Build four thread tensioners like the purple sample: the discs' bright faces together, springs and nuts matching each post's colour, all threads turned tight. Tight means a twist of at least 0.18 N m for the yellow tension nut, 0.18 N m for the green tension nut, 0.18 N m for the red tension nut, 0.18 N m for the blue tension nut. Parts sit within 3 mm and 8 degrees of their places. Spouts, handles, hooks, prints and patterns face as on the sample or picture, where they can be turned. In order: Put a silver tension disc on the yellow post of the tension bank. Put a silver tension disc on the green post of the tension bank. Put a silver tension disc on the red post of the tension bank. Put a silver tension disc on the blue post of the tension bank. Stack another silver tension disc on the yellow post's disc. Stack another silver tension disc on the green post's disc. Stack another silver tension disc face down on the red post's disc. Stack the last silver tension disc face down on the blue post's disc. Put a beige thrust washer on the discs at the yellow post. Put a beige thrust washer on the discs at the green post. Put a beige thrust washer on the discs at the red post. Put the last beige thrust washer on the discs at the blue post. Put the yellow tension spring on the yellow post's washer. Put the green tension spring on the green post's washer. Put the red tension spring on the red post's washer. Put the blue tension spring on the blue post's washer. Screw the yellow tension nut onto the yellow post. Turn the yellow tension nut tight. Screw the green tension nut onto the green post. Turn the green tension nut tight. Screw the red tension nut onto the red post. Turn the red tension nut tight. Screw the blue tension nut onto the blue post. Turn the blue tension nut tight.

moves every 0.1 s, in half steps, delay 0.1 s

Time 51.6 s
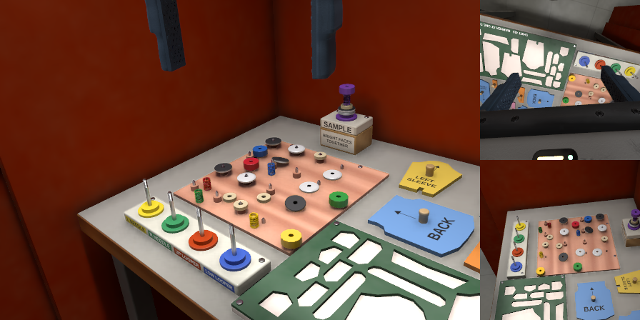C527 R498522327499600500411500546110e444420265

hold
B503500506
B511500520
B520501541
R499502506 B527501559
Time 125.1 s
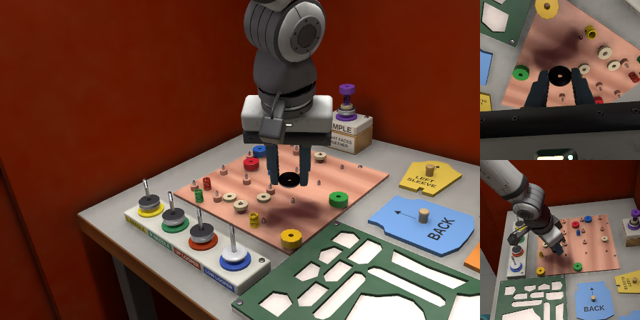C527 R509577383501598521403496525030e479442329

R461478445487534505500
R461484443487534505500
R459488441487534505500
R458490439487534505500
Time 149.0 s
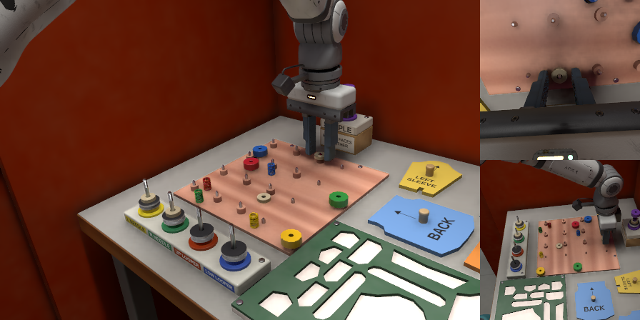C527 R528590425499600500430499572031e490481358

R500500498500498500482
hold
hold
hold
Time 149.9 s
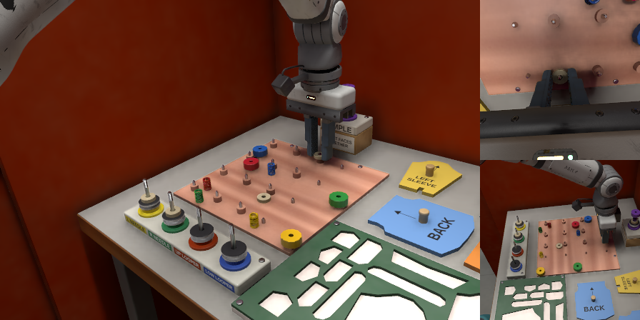C527 R528590425499600500430499571021e489480357

R497458497
R491444488
R472444467
R453452445
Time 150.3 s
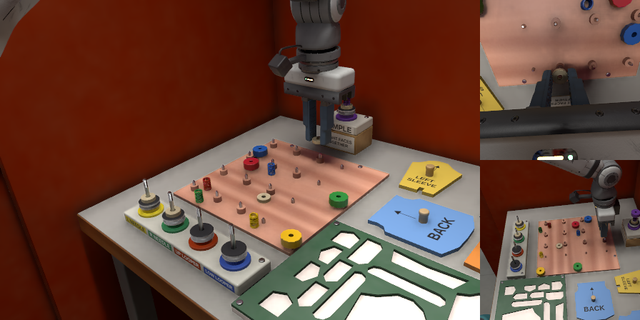C527 R525579422499600500430499571021e487471353

R440466431
R437480426
R436490424
R434492424500500500500
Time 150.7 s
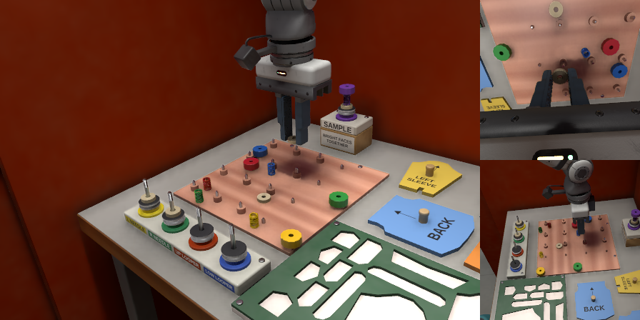C527 R512574406499600500430499571021e479454344

R434492424
R434492424
R436494424
R434494424
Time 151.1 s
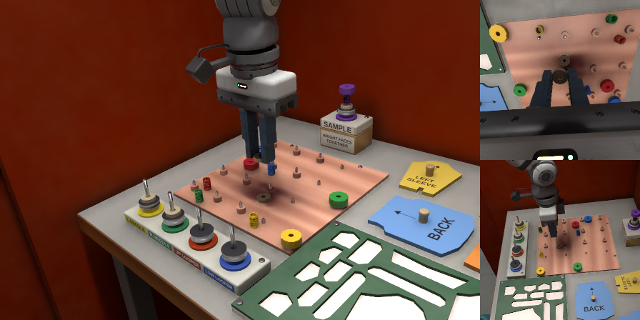C527 R497573389499600500430499571021e471443335

R434492424
R437492426
R442498433
R453504445
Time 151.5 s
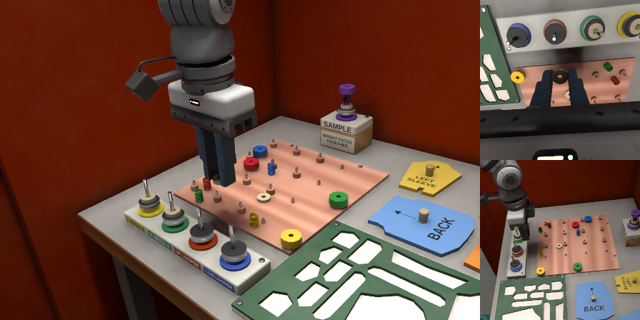C527 R484572373500600500430499571021e464435326

R470510464
R484514483
R495510495
hold
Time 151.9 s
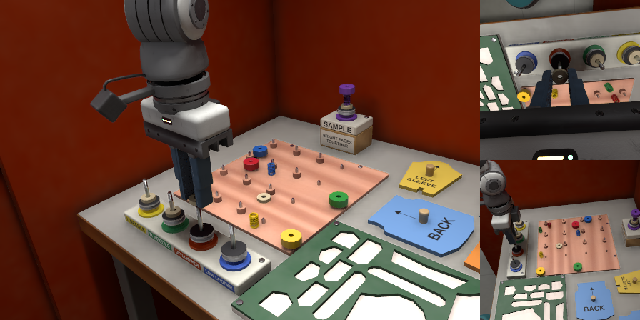C527 R479574368499600500430500571021e463434325

hold
R500500500
R500504500
R498506498
R498508498
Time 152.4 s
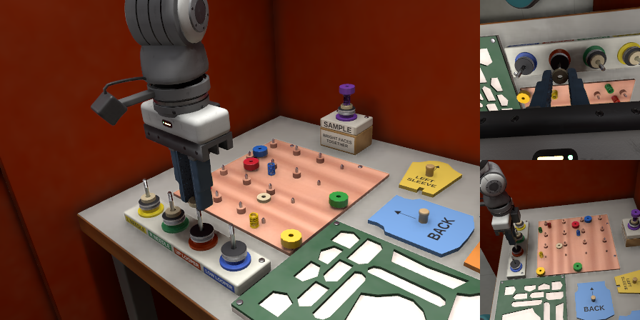C527 R479575368499600500430499571021e463434326

R500510500
R500512500
R500512500
R500510500
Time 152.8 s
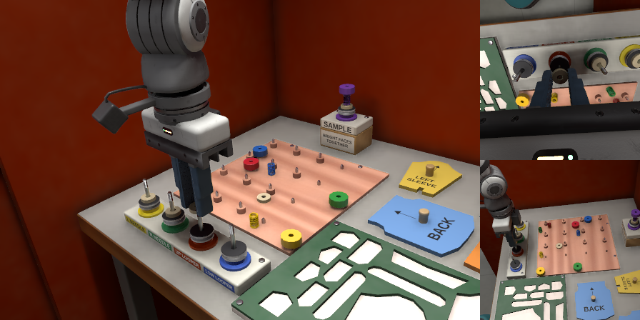C527 R479577368499600500430500571021e464436328

R500510500
R500510500
R500510500
R500510500
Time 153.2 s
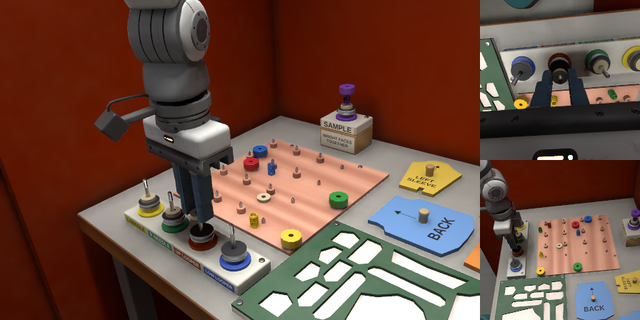C527 R479579368499600500430500571021e464437330

R500500500
hold
hold
hold
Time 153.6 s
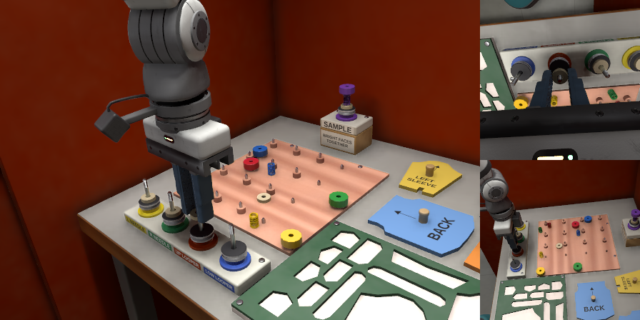C527 R479579368499600500430500571021e464437330

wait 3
R502500500
hold
hold
R500502502
hold
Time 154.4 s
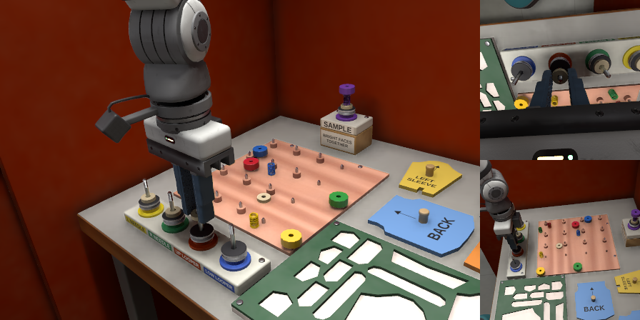C527 R479579368499600500430500571021e464437330

R500502500
R500506498
R500508498
R500508500
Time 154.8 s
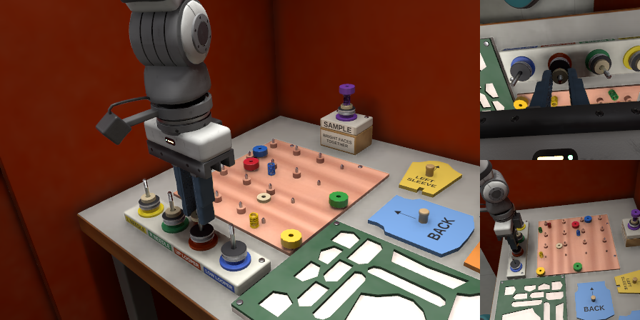C527 R479580368499600500430499571021e465438331

R500508500
R500510500
R500510500
R500508500
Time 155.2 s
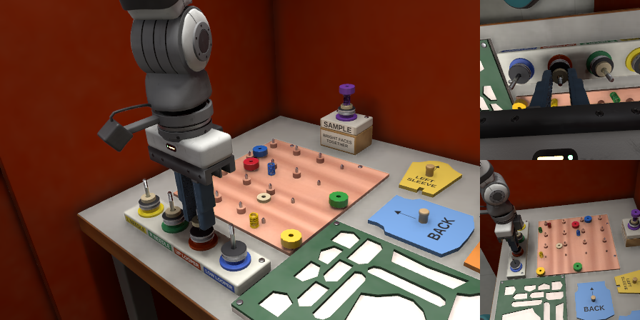C527 R479582368499600500430500571021e465439332

R500508500
R500510500
R500508500
hold
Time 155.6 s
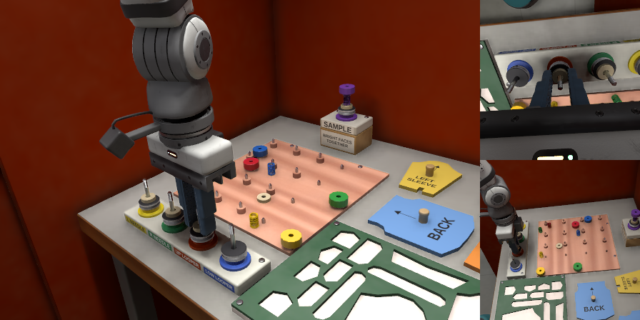C527 R479584368499600500430500571021e466440334

hold
R500500500500498498510
hold
R500500500500500500500
